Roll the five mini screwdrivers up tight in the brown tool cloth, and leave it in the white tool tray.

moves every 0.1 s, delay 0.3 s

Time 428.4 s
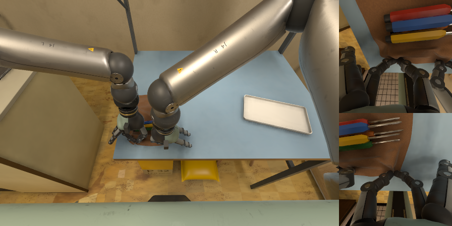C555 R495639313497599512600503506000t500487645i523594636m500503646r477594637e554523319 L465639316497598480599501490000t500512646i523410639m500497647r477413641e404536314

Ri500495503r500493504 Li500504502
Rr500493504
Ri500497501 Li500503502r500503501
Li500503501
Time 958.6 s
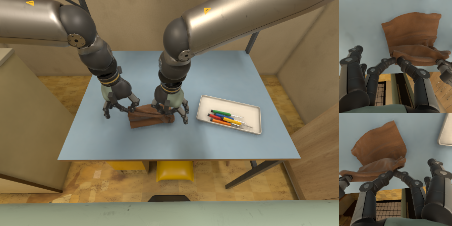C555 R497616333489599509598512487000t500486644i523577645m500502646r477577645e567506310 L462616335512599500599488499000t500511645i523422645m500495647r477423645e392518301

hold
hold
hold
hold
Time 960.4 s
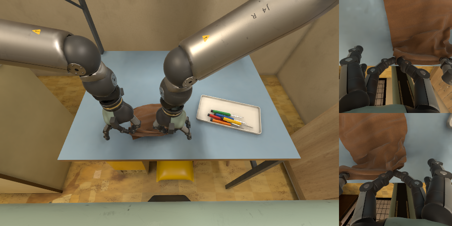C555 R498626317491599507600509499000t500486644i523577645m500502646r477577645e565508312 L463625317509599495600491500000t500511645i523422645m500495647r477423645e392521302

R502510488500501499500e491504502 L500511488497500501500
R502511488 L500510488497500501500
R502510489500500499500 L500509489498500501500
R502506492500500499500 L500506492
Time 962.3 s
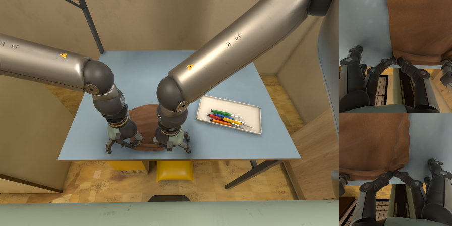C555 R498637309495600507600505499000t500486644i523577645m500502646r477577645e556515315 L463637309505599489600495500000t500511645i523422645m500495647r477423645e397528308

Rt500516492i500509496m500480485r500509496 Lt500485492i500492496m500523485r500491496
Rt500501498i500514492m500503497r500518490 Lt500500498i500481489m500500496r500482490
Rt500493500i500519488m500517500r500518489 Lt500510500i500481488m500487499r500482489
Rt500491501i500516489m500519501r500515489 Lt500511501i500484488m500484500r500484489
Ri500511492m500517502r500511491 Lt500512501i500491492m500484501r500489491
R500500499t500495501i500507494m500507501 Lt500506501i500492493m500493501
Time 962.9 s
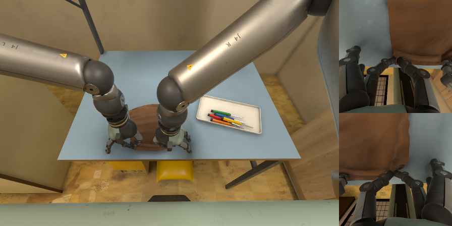C555 R498637309495600507600505499000t500487644i523584642m500503645r477585642e556515316 L463637309505599489600495500000t500512644i523415642m500494646r477415642e397528308

Rr500504497 Lt500502500i500492493
Rm500499500 Lm500501500
Li500497497
Li500499499m500501500
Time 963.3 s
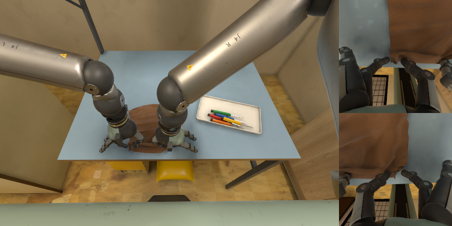C555 R498637309495600507600505499024t500479645i523600631m500521646r477601630e556515316 L463637309504599489600496500026t500522645i523402633m500479646r477399630e396528308

hold
R501498499 L500499499i500498498
R503496499 L498496499i500498498
R505493500 L496492500
R507490502 L495489502501500499500
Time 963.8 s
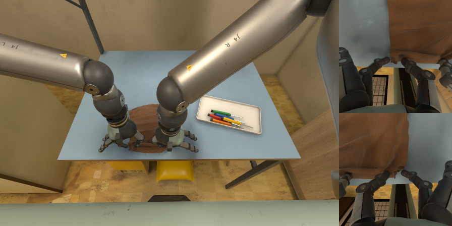C555 R498637309495600507600505499024t500478645i523602629m500520646r477603629e556515316 L463637309504599489600496500025t500522645i523399630m500480646r477397629e397528308

R508488504 L494487504
R508485507 L493485507501500500500
R508484509 L493484510502500501500
R509483510 L492484510502500500500e495488491
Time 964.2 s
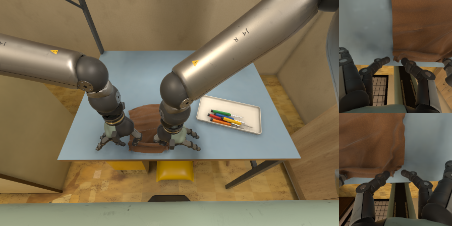C555 R500634310495600507600505499024t500478645i523602629m500520646r477602629e559513315 L461634310505599490600495500025t500522645i523399631m500480646r477397629e394526306

R509483512 L492483512502501500500e493487490
R509482515 L491482516502500500500
R510481519 L490481519503500500500
R511480521 L489480521503500500500
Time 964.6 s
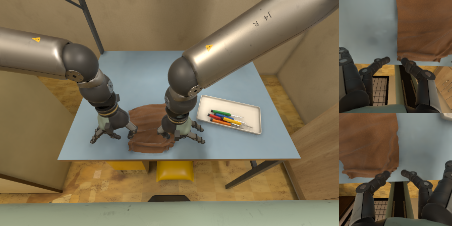C555 R503628313495600507600505499024t500478645i523602629m500520646r477602629e565509312 L457628314505600492600495500025t500522645i523399631m500480646r477397629e390522302

R512481521 L489480522503500501500
R512480521e511489491 L490480522503500501500
R510482519 L491482519503500500500
R506490510 L495490510502500500500
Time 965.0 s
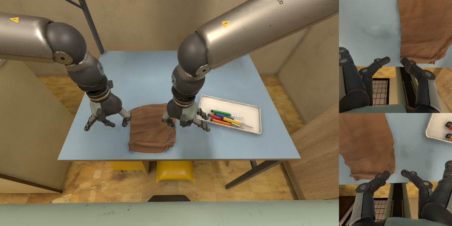C555 R508619323495600507600505499024t500478645i523602629m500520646r477602629e572505309 L452619323506600496600494499025t500522645i523399631m500480646r477397629e387518297

R502497502
hold
hold
R495501509501499500500t500497500m500503500 L506501490t500503500m500497500
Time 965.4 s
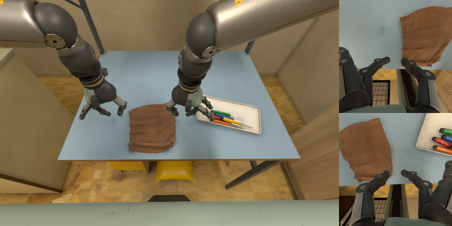C555 R511614329495600507600505499024t500478645i523602629m500520646r477602629e576501305 L449614330505600500600495499025t500522645i523399631m500480646r477397629e386516295

R489503519500497499500t500493500m500506500 L511504481t500506500m500493500
R486504522t500490500m500510500 L513505478500500501500t500510500m500490500
R486504522500498500500t500488500m500511500 L514506478t500512500m500488500
R488503522500497500500t500488500m500512500 L514505478t500513500m500488500
R488503522500497500500t500487500m500512500 L514505478499500500500t500513500m500488500
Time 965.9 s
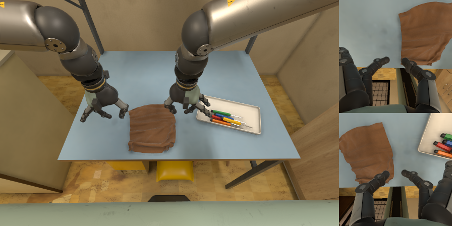C555 R509614334496600507600504501028t500476645i523602629m500522646r477602629e573502307 L451615326505600500600495499029t500524645i523399631m500478646r477397629e386516295

R487503523500498500500t500487500m500512500 L514505478499500501500t500513500m500488500e511498508
R487504522500498500500t500487500m500513500 L514506480t500513500m500488500e514497509
R487504520500497500500t500487500m500513500 L515506485t500510500m500490500
R486505516500497499500t500487500m500512500 L517506490t500507500
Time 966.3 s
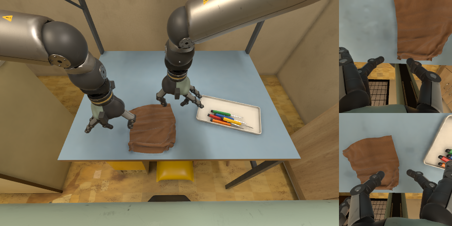C555 R503616344496600506600504505054t500464645i523602629m500535646r477602629e565506310 L457617317504600499600496499055t500537645i523399631m500464646r477397629e389516298

R484507510500497499500t500487500m500512500 L517507493499500501500
R483508506501497499500t500486500m500512500 L517508494
R483509503500497499500t500487500m500512500 L518508495500500501500
R483509503500497499500t500489500m500512500 L518508494
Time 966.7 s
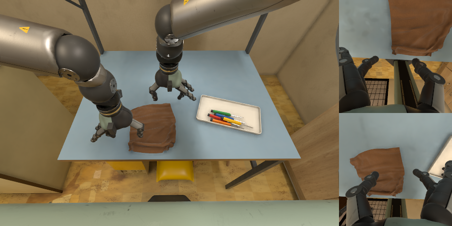C555 R497618353497600505600503509083t500450645i523602629m500550647r477602629e556509313 L463620311503600499600497499079t500549645i523399631m500452647r477397629e395515302

R482509503500496499500t500489500m500510500 L518508494500500501500
R483509503500496499500 L517508495500500501500
R485509502e484517504 L516508495
R488510501500498500500e488517504 L514508496
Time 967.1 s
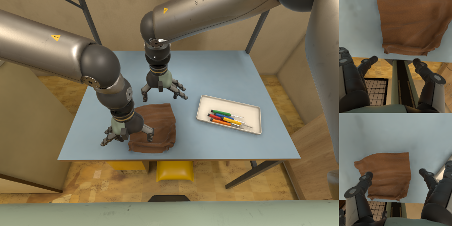C555 R489622355498600504599501513111t500435645i523602629m500564647r477602629e547514314 L470624309501600498600499499081t500550645i523399631m500451647r477397629e405517308

R492510500e491515504 L511508497500500501500
R495508500e495513504 L508507498
R497508499501500500500e497513504 L506507499
R498508499e497512503 L505506499
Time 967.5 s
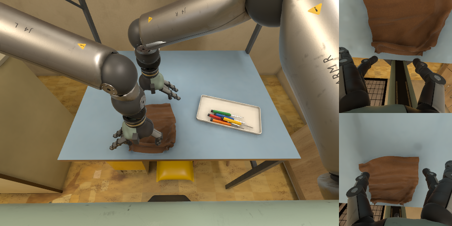C555 R482627356499600503598500518125t500428645i523602629m500571647r477602629e539519315 L477628307500600498600500499081t500550645i523399631m500451647r477397629e413519313

R499505499e498509502 L504504499
R500501499
hold
hold
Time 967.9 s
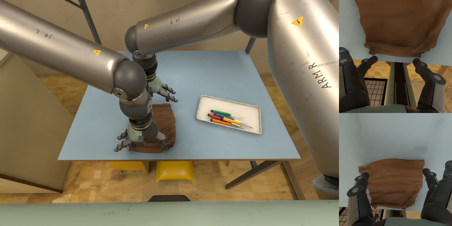C555 R480631357500600504598500518126t500427645i523602629m500571647r477602629e538524316 L480631307499600498600501499081t500550645i523399631m500451647r477397629e417521315

R500503499 L500503499
R500507499 L500507499501501500500
R500509499 L500508499501502499500
R500509499 L500508499500502499500
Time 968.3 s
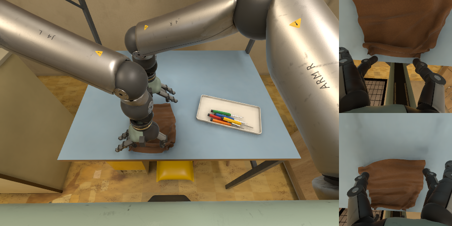C555 R480631357500600504598500518126t500427645i523602629m500571647r477602629e538525317 L480632307500600498600500499081t500550645i523399631m500451647r477397629e418522315

R500509499 L500508499500502500500
R500508499499500500500e499512503 L500508499
hold
R501501500 L501501499
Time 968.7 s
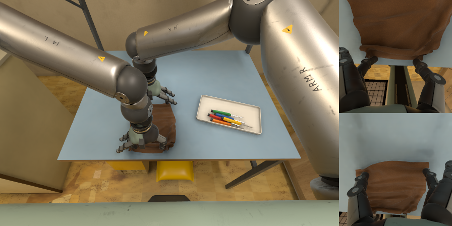C555 R480636357500600504598500518126t500427645i523602629m500571647r477602629e537527317 L480635307500600499600499497081t500550645i523399631m500451647r477397629e418524316

hold
hold
hold
R501500499 L501500500
